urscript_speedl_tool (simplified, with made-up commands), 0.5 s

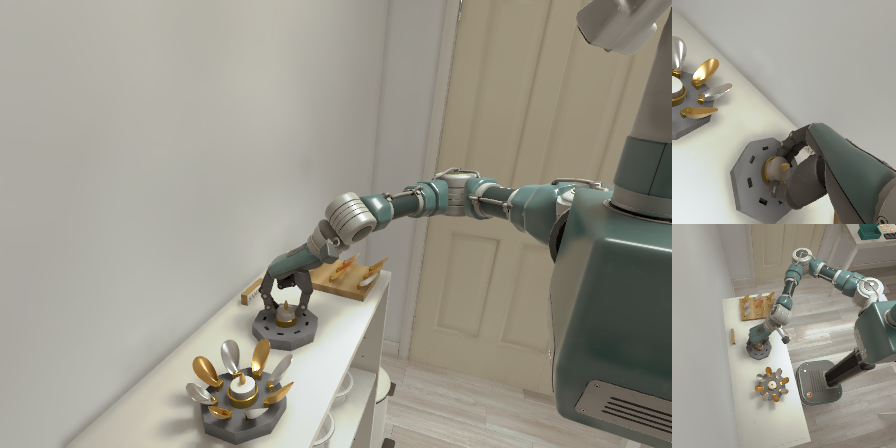R -72 439 671, -3 100 0, -99 -3 15, 33, tips 15 22 124, 24 70 125, 6 70 126, -10 42 56, -22 42 51. Camera 490, 2 36 93, 100 -6 0

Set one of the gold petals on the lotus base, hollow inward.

speedl(in_tool([0.001, 0.002, -0.059, 0.00, 0.00, 0.00]), a=5)
rq_move(129)
set_thumb([0.000, -0.013, 0.000])
set_index([0.000, 0.013, 0.000])
set_middle([0.000, 0.015, 0.000])
set_ring([0.000, -0.005, 0.014])
set_little([-0.001, -0.003, 0.009])
